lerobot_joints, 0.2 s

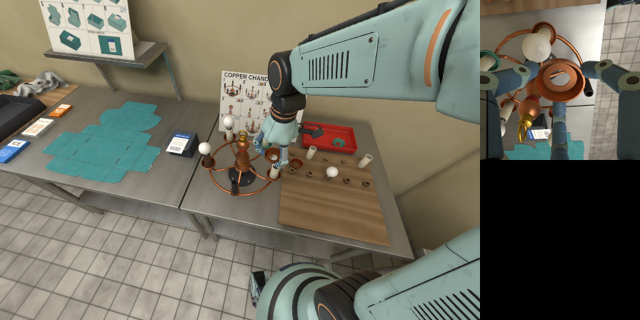R joints -13 -1 116 -3 60 -114, 360 79 1129, 0 -2 -100, -63 78 -2, 52, tips 0 -34 146, 29 17 146, -30 16 146. Torso joints 304. Base. Head -4 54. Camera 43 205 1547, 59 -4 -81, -7 -100 0
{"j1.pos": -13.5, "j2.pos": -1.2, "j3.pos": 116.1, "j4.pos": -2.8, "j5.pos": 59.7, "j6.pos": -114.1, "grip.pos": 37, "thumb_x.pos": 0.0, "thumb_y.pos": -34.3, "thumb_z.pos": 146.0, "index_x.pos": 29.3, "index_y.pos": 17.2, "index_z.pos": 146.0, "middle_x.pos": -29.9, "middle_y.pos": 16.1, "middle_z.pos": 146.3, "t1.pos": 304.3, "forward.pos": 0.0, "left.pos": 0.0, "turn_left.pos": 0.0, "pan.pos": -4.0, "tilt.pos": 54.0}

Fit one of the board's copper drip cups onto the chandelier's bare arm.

{"j1.pos": -21.8, "j2.pos": 0.3, "j3.pos": 116.0, "j4.pos": -3.0, "j5.pos": 58.9, "j6.pos": -114.6, "grip.pos": 26, "thumb_x.pos": 0.0, "thumb_y.pos": -25.1, "thumb_z.pos": 143.4, "index_x.pos": 17.3, "index_y.pos": 10.2, "index_z.pos": 142.0, "middle_x.pos": -16.3, "middle_y.pos": 8.4, "middle_z.pos": 141.8, "t1.pos": 304.3, "forward.pos": -0.1, "left.pos": 0.0, "turn_left.pos": 0.0, "pan.pos": -4.0, "tilt.pos": 54.0}
